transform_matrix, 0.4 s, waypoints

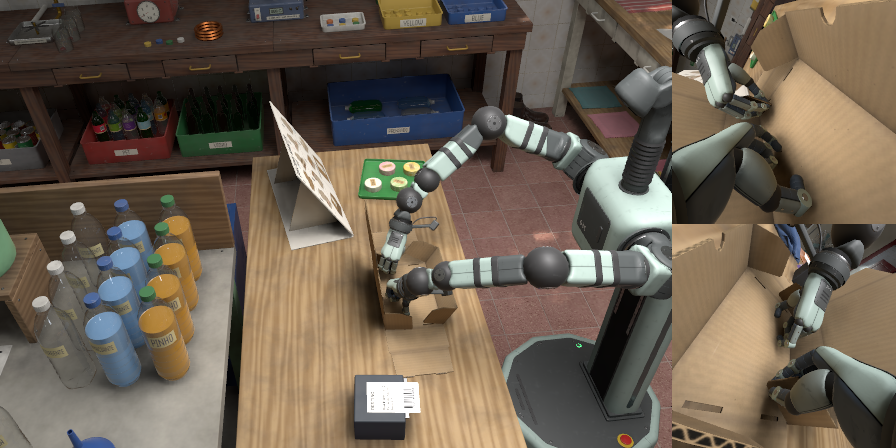R 623 -78 842, 14 -6 -99, 47 88 1, 0, tips 13 34 103, 18 45 105, 3 44 104, -11 43 101. L 624 37 820, 14 6 -99, -23 97 2, 25, tips 16 -13 90, 13 -65 90, 5 -37 63, -9 -34 55. Base. Camera 831 1120 2069, -4 -75 -65, -99 9 -5
right matrix: -0.870 0.474 0.136 0.623 0.470 0.880 -0.060 -0.078 -0.148 0.012 -0.989 0.842; gripper: 0.000; thumb: 0.013 0.034 0.103; index: 0.018 0.045 0.105; middle: 0.003 0.044 0.104; ring: -0.011 0.043 0.101
left matrix: -0.962 -0.234 0.141 0.624 -0.229 0.972 0.055 0.037 -0.150 0.021 -0.988 0.820; gripper: 0.025; thumb: 0.016 -0.013 0.090; index: 0.013 -0.065 0.090; middle: 0.005 -0.037 0.063; ring: -0.009 -0.034 0.055
base: 0.000 0.000 0.000

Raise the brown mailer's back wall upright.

right matrix: -0.871 0.476 0.122 0.623 0.472 0.880 -0.061 -0.079 -0.137 0.005 -0.991 0.824; thumb: 0.020 0.053 0.094; index: 0.017 0.033 0.099; middle: 0.004 0.038 0.102; ring: -0.010 0.041 0.100
left matrix: -0.964 -0.238 0.122 0.623 -0.229 0.970 0.081 0.038 -0.138 0.050 -0.989 0.800; gripper: 0.034; thumb: 0.017 -0.012 0.090; index: 0.012 -0.080 0.095
